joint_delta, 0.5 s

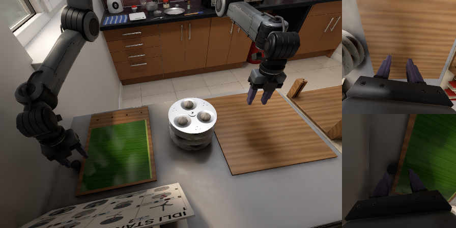R joints 6 13 24 64 -34 -72 -15, 405 -453 62, 0 1 -100, -38 92 1, 51. L joints -10 -1 3 102 -17 -91 1, 369 238 151, 0 0 -100, 24 97 0, 42. Torso joints 719. Base. Camera 755 -148 587, -67 10 -74, 20 98 -5

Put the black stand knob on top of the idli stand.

R516523501455505526484500 B500500500
